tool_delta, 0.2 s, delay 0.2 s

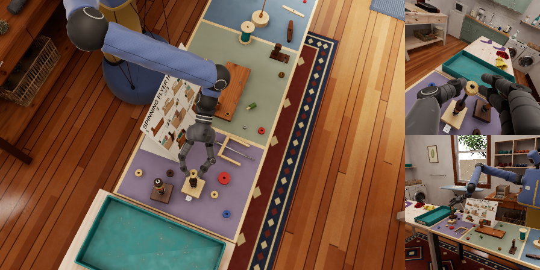R 10 1179 320, -16 47 -87, -96 -28 3, 26, tips 0 -24 178, 15 28 178, -15 23 181. Base. Camera 1430, 3 93 36, 100 -3 0

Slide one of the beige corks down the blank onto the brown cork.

R465488520500500500485t500506498i500500500m500490497 B500500500
